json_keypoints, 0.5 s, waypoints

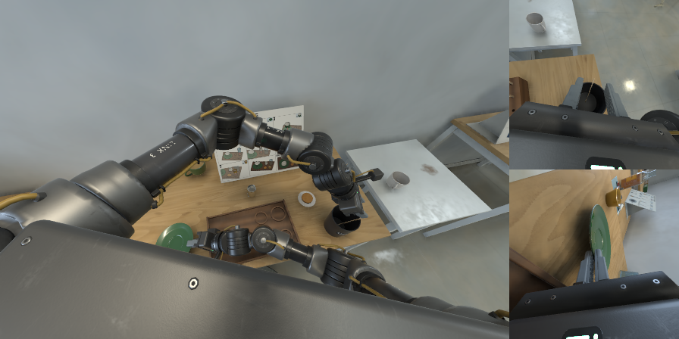R 214 268 899, -11 87 -49, -6 48 87, 5. L 401 -276 1056, 2 -71 -71, -100 -2 0, 40. Base. Head 11 54. Camera 122 15 1565, 57 12 -81, 20 -98 0
{"right": {"points": [226.8, 164.5, 957.5, 214.3, 262.4, 888.0, 212.9, 274.4, 909.8]}, "left": {"points": [398.6, -190.8, 1140.7, 370.7, -276.5, 1056.0, 430.6, -275.1, 1056.0]}, "base": [0.0, 0.0, 0.000], "head": [0.199, 0.949]}

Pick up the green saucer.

{"right": {"points": [221.1, 101.0, 972.7, 220.1, 212.8, 927.8, 220.2, 218.8, 947.3]}, "left": {"points": [398.6, -191.2, 1140.7, 370.7, -276.9, 1056.0, 430.6, -275.5, 1056.0]}, "head": [0.198, 0.949]}
